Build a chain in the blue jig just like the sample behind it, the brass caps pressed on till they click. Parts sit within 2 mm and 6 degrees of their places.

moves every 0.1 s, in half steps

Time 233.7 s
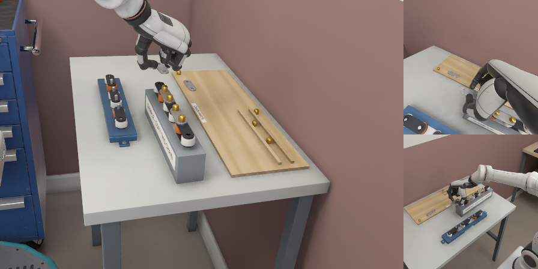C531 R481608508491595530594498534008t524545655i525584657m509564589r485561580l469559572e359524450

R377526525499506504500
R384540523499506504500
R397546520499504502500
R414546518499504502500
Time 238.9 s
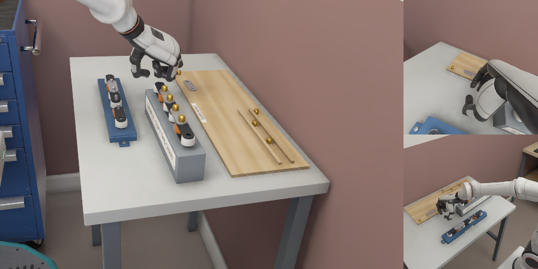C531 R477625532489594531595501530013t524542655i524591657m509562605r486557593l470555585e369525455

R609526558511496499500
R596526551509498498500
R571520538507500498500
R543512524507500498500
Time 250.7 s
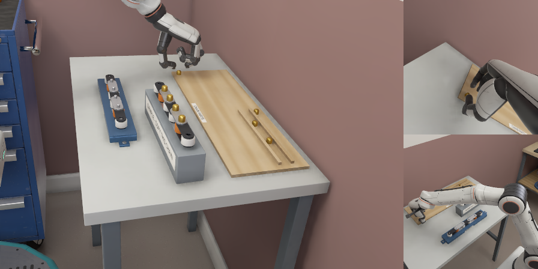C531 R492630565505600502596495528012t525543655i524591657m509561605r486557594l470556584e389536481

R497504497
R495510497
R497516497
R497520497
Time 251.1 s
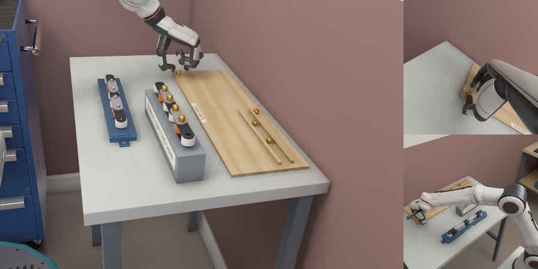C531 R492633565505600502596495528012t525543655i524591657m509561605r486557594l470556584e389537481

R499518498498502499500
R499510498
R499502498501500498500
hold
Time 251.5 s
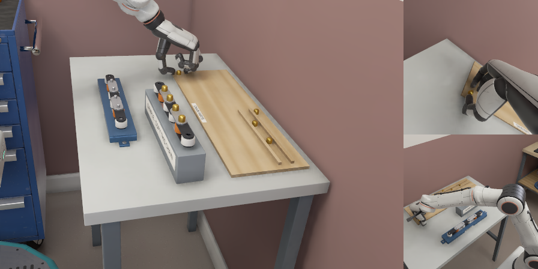C531 R492636565506600501596494527012t525543655i524591657m509561605r486557594l470556584e389537482

hold
Rt500502500i501497500
Rt500504500i501495500
Ri501495500
Rt500503500i500495500
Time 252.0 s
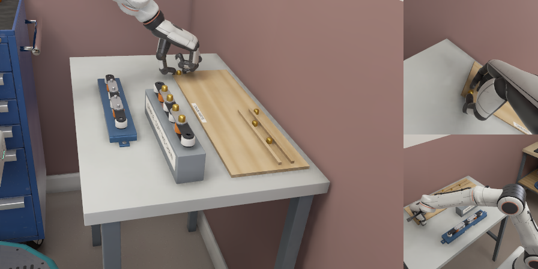C531 R492636565505600501596494527007t525546654i526586657m509561605r486557594l470556584e389537482

Rt500503500i500495500
Ri500495500
Rt500503500i501495500
Rt500504500i501495500
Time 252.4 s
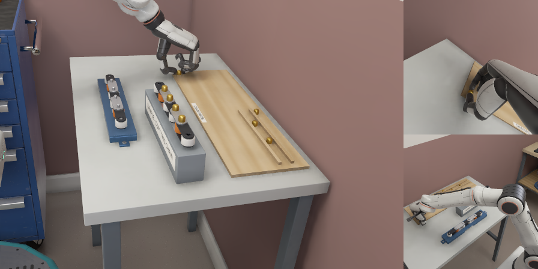C531 R492635565506600501596494527002t525549655i526581657m509561605r486557594l470556584e389537482

Rt500501499i500498499
Rt500504497i500496497m500500497r500501497l500500497
Rt501507496i501493495m500500495r500500496l501500496
Rr500500496
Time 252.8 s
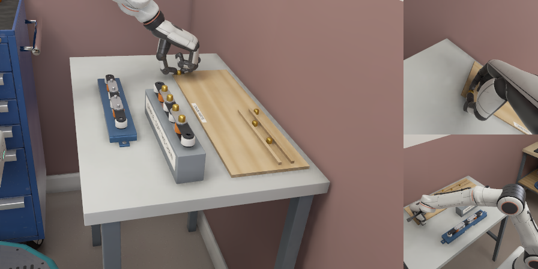C531 R492636565505600501596494527000t524549653i526580656m509562601r486557590l470556581e389537482

Rt501505499i501495499m500500495r500500496l501501496
Rt500503500i500497500m500500496r500500496
Rm500500496r500501496l500501497
Rt501504498i501496498m500500496r499501496l500501497
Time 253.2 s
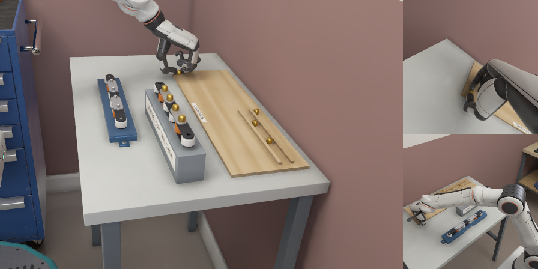C531 R492636565506600501596494527000t524549654i526580656m509562597r486557586l470557577e389537482

Rt501506498i501495498m500500496r499501496l500501497
Rt501507497i501494497m500500496r500501496l500501497
R497494495t501506498i501495498m500501496r500501497l500501497
R490488489i501494497r500502498l500501498
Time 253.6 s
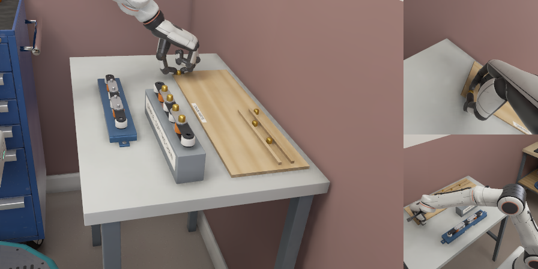C531 R491635564505600501596494527000t525550654i526580656m509562590r486558581l469559573e389537482

R474476474t501504499i501497499m500502498r499502498
R456470455t500503499i500497499r499502499
R435468433i500497498m500501500
R417470416t501505498i501495498
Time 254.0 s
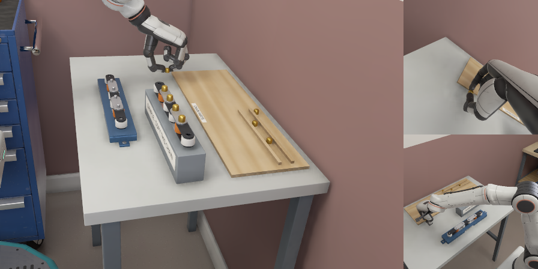C531 R480630553506600502596493527002t524549654i526580656m509564589r485560580l469559572e380531473

R409470409i501495497
R405474406t501507497i501494497r500501499
R405476406i501493497
R407476407t501508496i501492496
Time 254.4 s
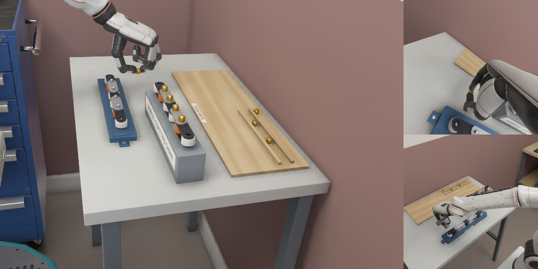C531 R463625536507600502596492527001t525550654i526580656m509564589r486561579l469559572e360524453

R415478415m500500499
R429486427t501510496
R453494452
R472498472
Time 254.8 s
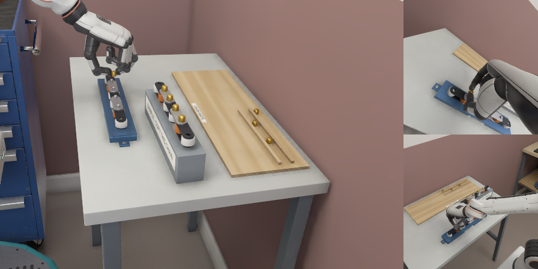C531 R447622520507600502596493527001t524550654i526580656m509564589r486561579l469559572e344526437

R489500489
hold
hold
hold
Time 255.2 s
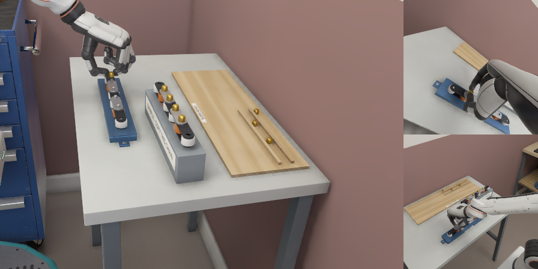C531 R446622520506600501596494527001t524550654i526580656m509564589r486561579l469559572e343526435

R501500498499500502500
R500500500
R500502500499500502500
R500506500
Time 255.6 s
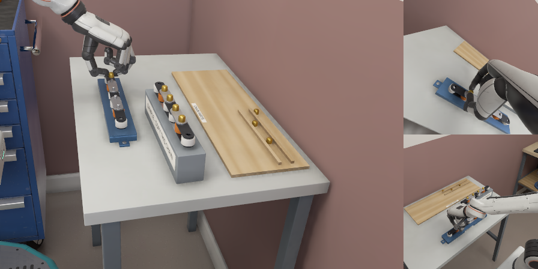C531 R446622520504600501596496527001t524550654i526580656m509564589r486561579l469559572e344526436

R500508500
R500508500
R501510498
R501510498
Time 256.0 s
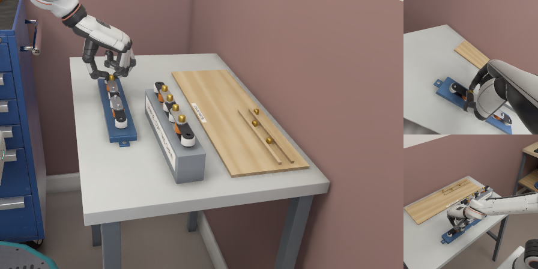C531 R446625520504600501596496527001t524550654i526580656m509564589r486561579l469559572e345526437

R501510498
hold
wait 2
Rt501507497i501493497
Rt500502499i500498499
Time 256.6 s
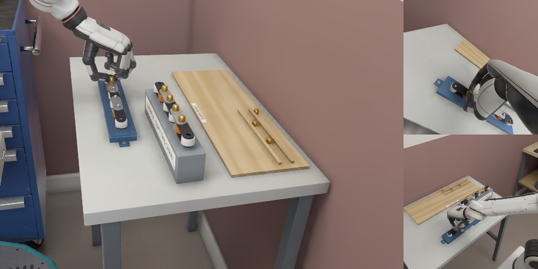C531 R446626520504600501596495527001t524550654i526580657m509564589r486561579l469559572e345526437

Rt500499500i500501500
Rt500499500
Rt500498500i500502500
Rt500498500i500502500
Rt500497500i499503500
Rt500498500i499503500m500499502r500499501l500499501
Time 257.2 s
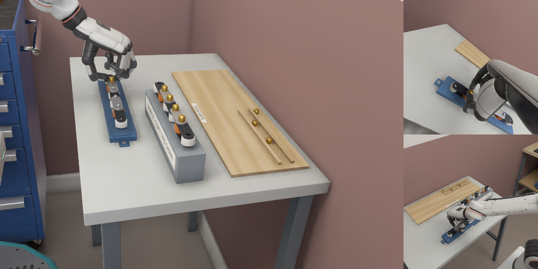C531 R446626520504600501596495527006t524546654i525583657m509564589r486561579l469559572e345526437

Rt500501500m500499508r500498506l501498505
Rm500497510r500498505l500498504
Ri500501500m500498510r500498509l501498508
R501490498m500498506l500500505
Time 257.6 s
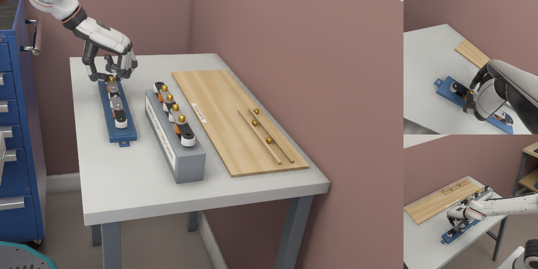C531 R446626520504600501596496527005t524547654i525586657m509561599r486558586l469556578e345526437

R501480498499500502500m500500503r500499506l501500504
R501478498498500506500m500501503r500500503l501500502
R501482498498500508500r500500503l501499503
R501490498498500506500m500501503
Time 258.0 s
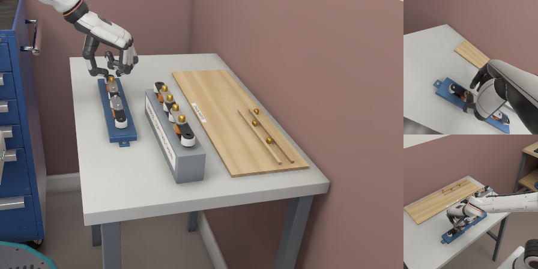C531 R446622520502600500596498527005t524547654i525586657m509561603r486557592l470556583e345526437

R501496498
hold
hold
Rt500502501i500497500
R500502500t500505501i501495500
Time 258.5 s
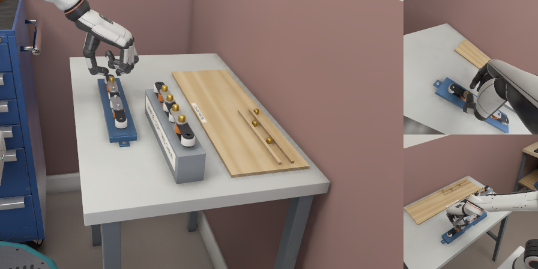C531 R446621520500600499596500527005t524548655i525586657m509562605r486557594l470556584e345526438

R500504500t500504500i501494500
R499504498t500504500i501494500
R499508498t500503500i500494500
R501514498t500503500i500494500
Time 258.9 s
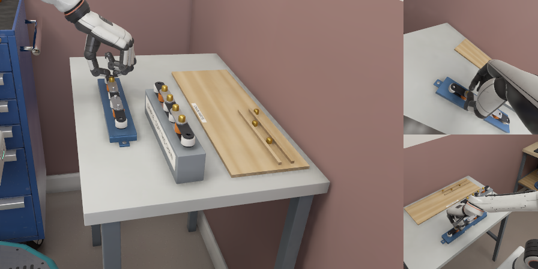C531 R446623520500600499596500527000t524553655i526578657m509562605r486557594l470556584e345525438

R501516498t500500499i500499499
R499520498t501503498i501496497m499500499r500500499l500500499
R499520498t501504498m499500497r500500497l500500497
R499516498m500500496r500500496
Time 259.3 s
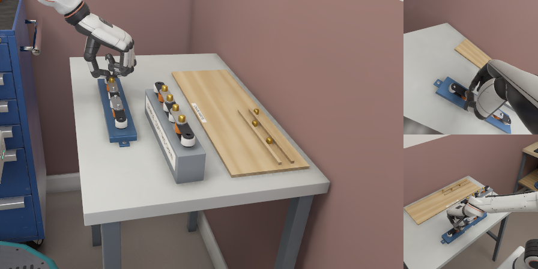C531 R446624520501600500596499527000t524552653i526578656m509562604r486557593l469556583e346525438

R499500498499500502500m500500496r500500496l501501497
R499486498m500500497r500501497
R499484498m500500498l501501498
R500488500i500498500m500500498r500501498l500500499
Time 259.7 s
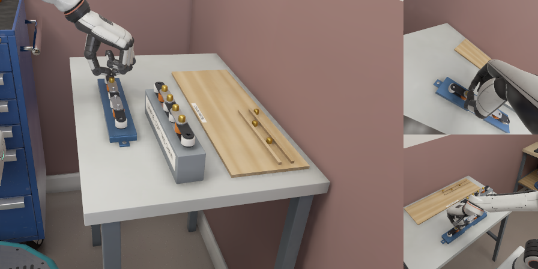C531 R446622519500600500596500527000t525555653i527575655m509562599r486558588l470557580e345526438

Rt500502500i500498500l500500499
Rt499502502i500499502m500500507r500499506l500499505
Rt499503501
Rt500504501
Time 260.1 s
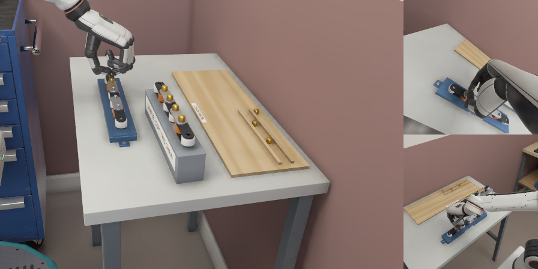C531 R446621520500600500596500527000t524556655i527575657m509561604r486557593l470556583e345526438

R502498499t500500499i500499499
R508492494500504500500t500495499i499504499
R520486487502510501500t500490500i498510499
R544476477502520501500t500488501i498513500
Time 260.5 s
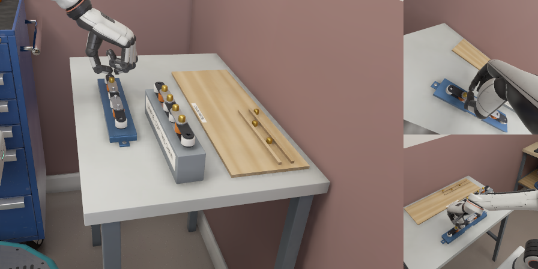C531 R448620518500600500597500524000t524552655i526580657m509562606r486557594l470556584e345525438

R568468464504528499500t500492500i499510500
R592462452504538499500
R606460444504546499500
R613464441505548497500
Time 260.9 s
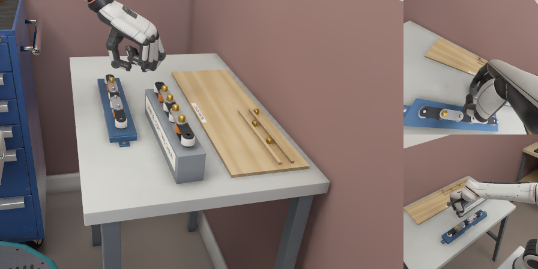C531 R467612509499600505600501497011t524544655i525590657m509562606r486557594l470556584e351524445

R609472442503548495500
R611484441503550495500
R613500441503550495500
R611516441502550494500
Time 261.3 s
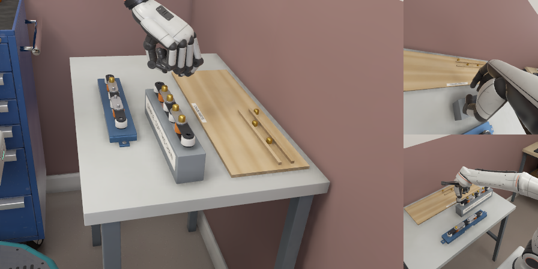C531 R491609497503600509592501461011t524544655i525590657m509562606r486557594l470556584e366525454

R609528440502550492500
R609536442500548492500
R608540444500548492500
R608542444500548492500
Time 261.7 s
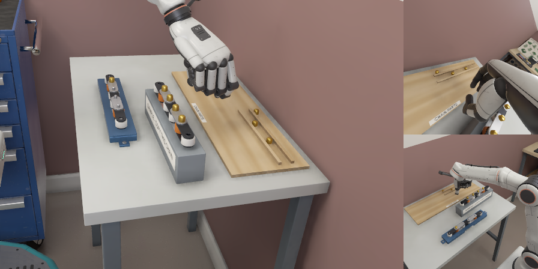C531 R515616485509599509572500431011t524544655i525590657m509562606r486557594l470556584e388531462

R608542444500548492500
R603540447501546490500
R598540450501544490500
R587536455500540492500
